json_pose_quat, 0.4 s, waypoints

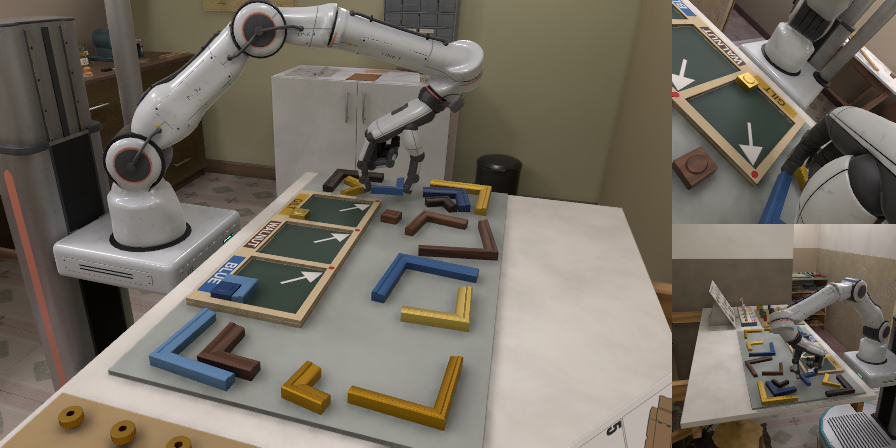R 534 227 50, -2 0 -100, -98 -21 2, 42, tips 21 24 177, 21 112 178, 9 61 97, -14 57 87, -30 57 78. Base. Camera 767 -878 472, -28 86 -42, 95 31 0
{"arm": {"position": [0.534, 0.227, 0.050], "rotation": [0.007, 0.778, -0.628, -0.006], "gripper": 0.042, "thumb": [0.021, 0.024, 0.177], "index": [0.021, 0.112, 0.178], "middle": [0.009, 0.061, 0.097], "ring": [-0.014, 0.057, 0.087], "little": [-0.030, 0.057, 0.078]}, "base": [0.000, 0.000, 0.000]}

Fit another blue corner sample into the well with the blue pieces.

{"arm": {"position": [0.527, 0.193, 0.089], "rotation": [0.009, 0.810, -0.586, -0.005], "gripper": 0.027, "thumb": [0.021, 0.037, 0.175], "index": [0.022, 0.098, 0.176], "middle": [0.009, 0.062, 0.091], "ring": [-0.015, 0.058, 0.081], "little": [-0.030, 0.058, 0.073]}}
